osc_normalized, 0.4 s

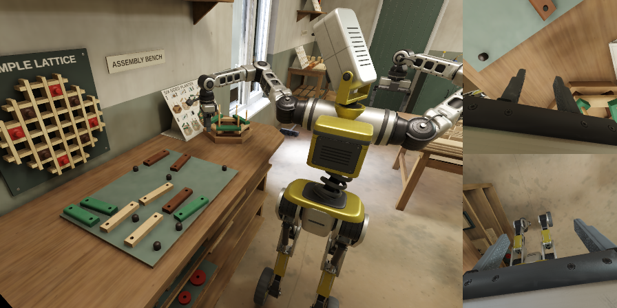R 378 -142 295, 0 0 -100, 0 -100 0, 110. L 6 580 163, 0 0 -100, 70 72 0, 48. Base. Camera -909 -13 632, 78 39 -49, 46 -88 3

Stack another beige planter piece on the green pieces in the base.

[0.000, 0.000, 0.000, 0.000, 0.000, 0.000, -1.00, -0.658, -0.003, -0.144, 0.001, -0.002, 0.309, 0.13, 0.000, 0.000, 0.000]
